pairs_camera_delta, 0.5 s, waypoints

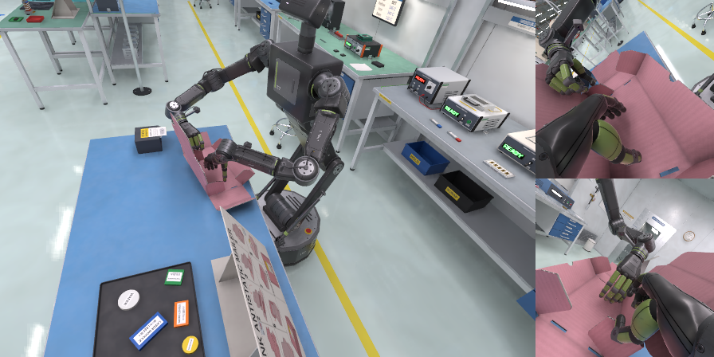R -301 -120 1235, 25 91 32, 59 12 -80, 23, tips 19 21 106, 16 75 108, 6 43 74, -10 40 66, -22 39 60. L -209 -26 1215, -7 74 67, 56 59 -59, 78, tips 15 -1 125, 21 -94 126, 4 -93 126, -13 -94 122, -28 -95 107. Base. Camera 855, 8 -73 -67

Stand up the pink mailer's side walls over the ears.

R: position x=-1 y=+2 z=+4 rotation rx=-0.1 ry=+0.1 rz=+0.1 grip=+6 thumb thumb_x=+0 thumb_y=-8 thumb_z=+0 index index_x=+0 index_y=+0 index_z=+0 middle middle_x=+0 middle_y=+1 middle_z=+0 ring ring_x=+0 ring_y=+0 ring_z=+0 little little_x=+0 little_y=+0 little_z=-1 | L: position x=+41 y=-41 z=-68 rotation rx=+9.3 ry=-3.1 rz=+3.6 grip=+7 thumb thumb_x=+0 thumb_y=+4 thumb_z=+0 index index_x=+0 index_y=-3 index_z=+0 middle middle_x=+0 middle_y=-4 middle_z=+0 ring ring_x=+0 ring_y=-3 ring_z=+0 little little_x=-1 little_y=-3 little_z=-1 | base forward=+0 left=+0 turn_left=+0.0
